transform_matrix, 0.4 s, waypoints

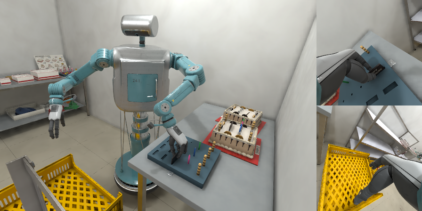R 325 -465 34, 0 0 -100, 100 0 0, 96, tips 15 -12 123, 21 106 124, 4 106 125. L 593 112 29, 0 0 -100, -73 -69 0, 0, tips 15 -36 124, 16 -56 126, 6 -44 75. Base. Camera 1135 -107 506, -90 20 -38, 19 98 5
right matrix: 0.000 1.000 0.000 0.325 1.000 0.000 -0.001 -0.465 -0.001 0.000 -1.000 0.034; gripper: 0.096; thumb: 0.015 -0.012 0.123; index: 0.021 0.106 0.124; middle: 0.004 0.106 0.125
left matrix: 0.687 -0.727 -0.002 0.593 -0.727 -0.687 -0.003 0.112 0.001 0.004 -1.000 0.029; gripper: 0.000; thumb: 0.015 -0.036 0.124; index: 0.016 -0.056 0.126; middle: 0.006 -0.044 0.075
base: 0.000 0.000 0.000

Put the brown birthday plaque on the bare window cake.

left matrix: 0.687 -0.727 -0.002 0.593 -0.727 -0.687 -0.003 0.112 0.001 0.004 -1.000 0.036; thumb: 0.016 -0.042 0.123; index: 0.017 -0.047 0.124; middle: 0.006 -0.044 0.074
